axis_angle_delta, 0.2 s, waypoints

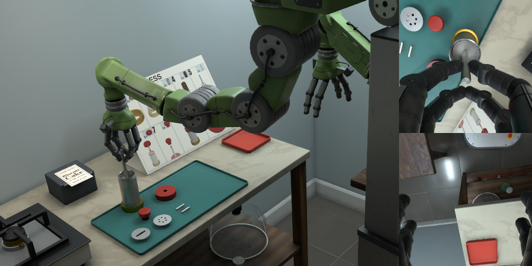R 324 -215 220, 0 0 -100, 0 100 0, 126, tips 18 -74 147, 18 74 147, -18 74 147, -18 -74 147. L 601 344 178, 0 0 -100, 87 49 0, 4, tips 18 10 147, 18 -10 146, -18 -5 145, -18 5 145. Base. Camera -708 996 947, 73 -51 -45, -61 -78 -10

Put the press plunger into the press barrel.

right position: 0.0 0.0 0.0; rotation: -0.20 -0.98 -0.01 0.1
left position: 0.0 -0.1 -0.6; rotation: -0.08 -0.83 0.55 0.1; gripper: 0.0; thumb: 0.0 -1.7 -0.8; index: -0.1 2.6 -1.4; middle: 0.0 2.2 -1.3; ring: 0.0 -2.2 -1.2
base: 0.0 0.0 0.0
